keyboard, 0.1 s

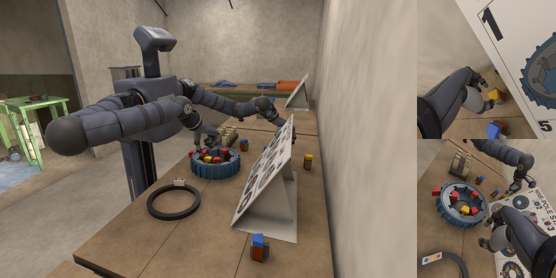R -23 347 769, 2 100 2, 72 -3 69, 18, tips 15 24 125, 15 70 126, 6 43 71, -10 41 61, -22 40 56. L 346 408 957, 5 100 0, -99 5 10, 19, tips 15 -23 124, 15 -71 125, 7 -43 74, -10 -40 66, -21 -40 59. Base. Camera 505, -1 36 93, 100 4 0

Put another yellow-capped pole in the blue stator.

R> a2 r2 s27 e3
